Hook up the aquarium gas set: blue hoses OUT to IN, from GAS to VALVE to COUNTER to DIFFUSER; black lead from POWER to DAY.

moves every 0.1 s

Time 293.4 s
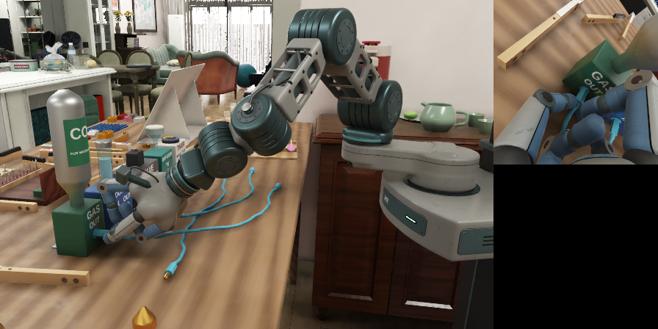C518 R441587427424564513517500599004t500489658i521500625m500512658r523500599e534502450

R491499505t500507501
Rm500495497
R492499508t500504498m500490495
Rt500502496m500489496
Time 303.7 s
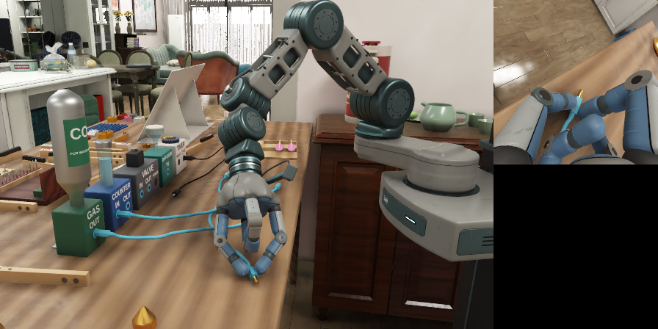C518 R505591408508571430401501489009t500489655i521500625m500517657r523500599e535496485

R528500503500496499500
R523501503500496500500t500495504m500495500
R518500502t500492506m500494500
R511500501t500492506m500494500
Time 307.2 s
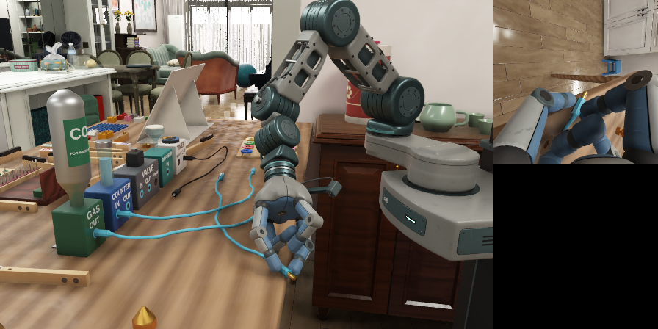C518 R518593411502565424418458461017t500487658i521500625m500522657r523500599e544495489

hold
Rm500494500
Rm500494500
Rm500494500
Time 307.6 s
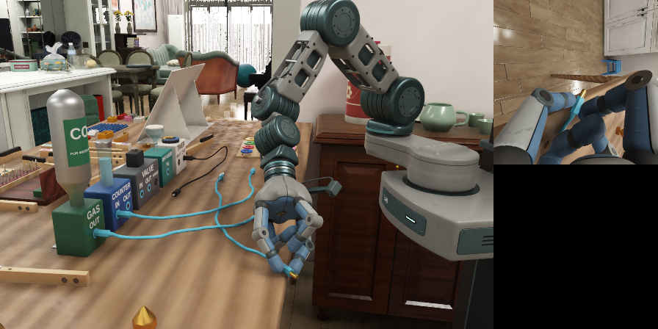C518 R517593411502565424418458461012t500486658i521500625m500517658r523500599e544495489

Rm500494500
Rt500500499m500494500
Rm500493499
Rm500492498
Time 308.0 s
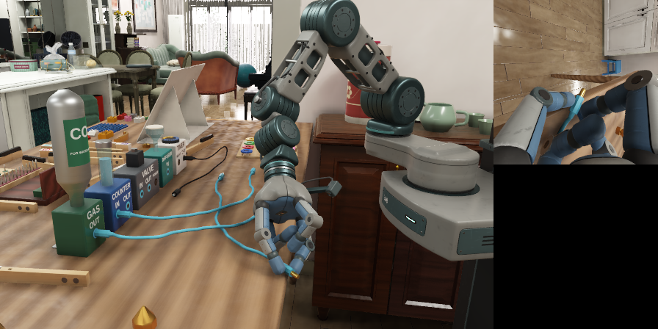C518 R517593411502565424418458461011t500485657i521500625m500515660r523500599e544495489

Rt500502499
Rt500503499
hold
hold
R500499500
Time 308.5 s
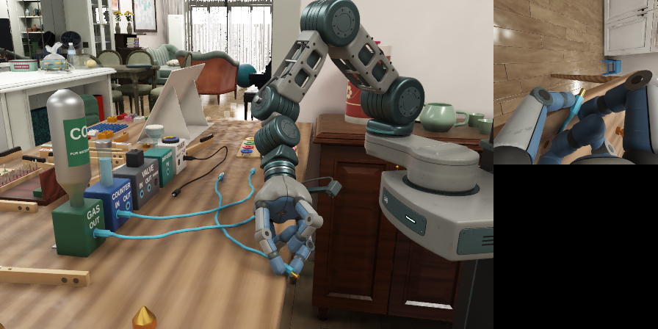C518 R517593411502565424418458461010t500485657i521500625m500514661r523500599e544495490

R499497500500500499500
R497492501501498496500
R495487501503497494500
R492485502505496490500
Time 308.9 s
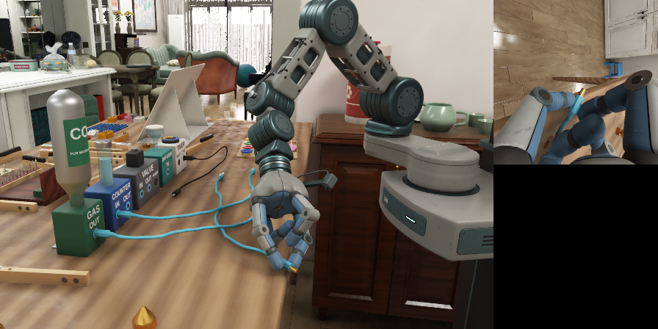C518 R517590411507566426417462459010t500485658i521500625m500514660r523500599e543494490

R491485503507495488500
R492489504506495490500
R495493503504497494500
hold
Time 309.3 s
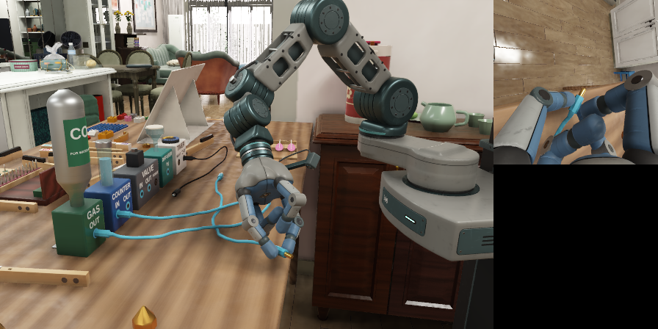C518 R514585413521570432416477451010t500485658i521500625m500514660r523500599e538494490

R500499500
hold
hold
R499499499
R498499498500502499500
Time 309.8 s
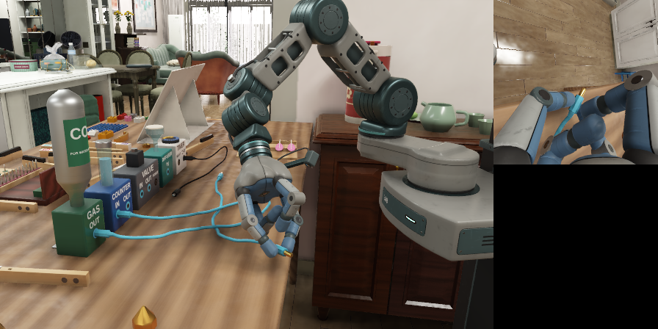C518 R514585413521570432416478451010t500485658i521500625m500514660r523500599e538494489

R495497496500506499500
R492496493500510499500
R489494491499514499500
R486494489499517498500
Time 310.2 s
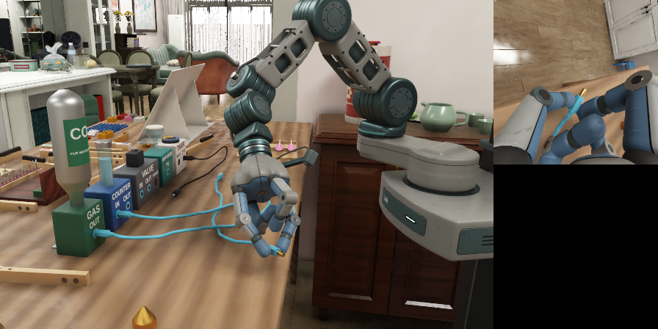C518 R510583410513570430410479463010t500485658i521500625m500514660r523500599e540492489

R484493488500518498500
R484493487500519498500
R484492487500519498500
R484492489500519498500
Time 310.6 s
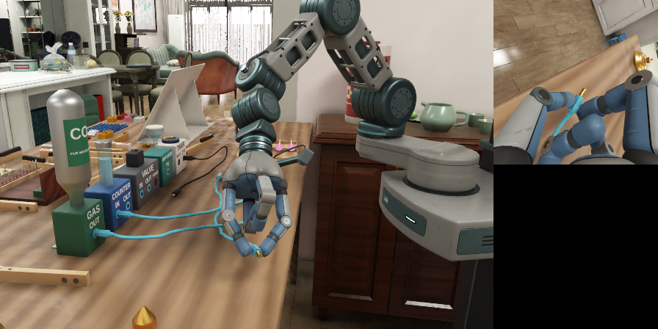C518 R503580405496569428402483489010t500485658i521500625m500514660r523500599e544489487

R483493491500519498500
R483494495499520498500
R483494501499520498500
R484494506500519498500
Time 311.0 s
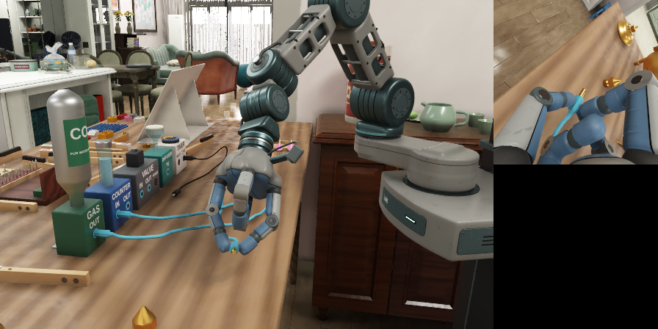C518 R496578403479569431402487517010t500485658i521500625m500514660r523500599e548486484

R483494508500519498500e511495500
R483495509500519498500e511496500
R482495510500519498500e509497500
R483496510500519498500
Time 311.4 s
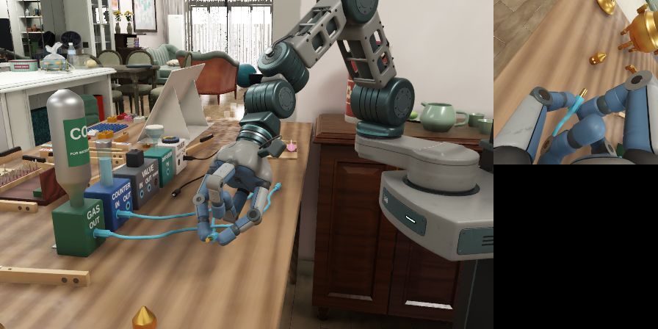C518 R488575407463570439410490542010t500485658i521500625m500514660r523500599e552484484

R483496510500519498500
R483495510500519498500
R483496513500520498500
R485497516500520498500
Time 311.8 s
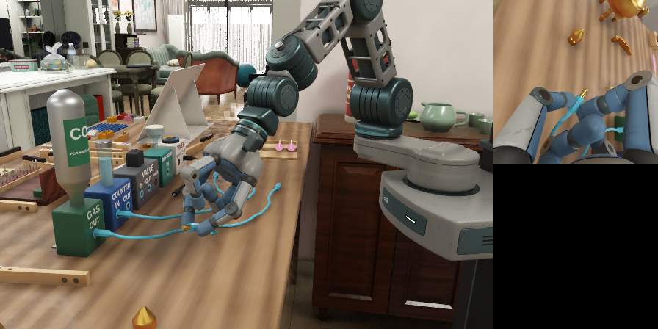C518 R480574411450571450425493566010t500485658i521500625m500514660r523500599e554483483

R486498520500519498500
R487498524500519498500
R488499527500519498500
R489499528500519498500
